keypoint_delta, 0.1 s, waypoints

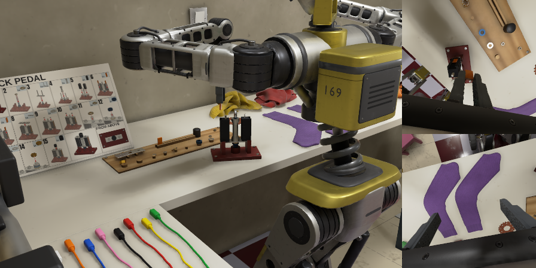R 383 295 1378, 0 100 0, -82 0 -57, 110. L 50 349 1222, 0 100 0, 27 0 96, 15. Base. Camera 1347, -1 36 93, 100 3 0

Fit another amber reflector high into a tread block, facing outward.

R500500500 L528489491496500494505500501 B500500500
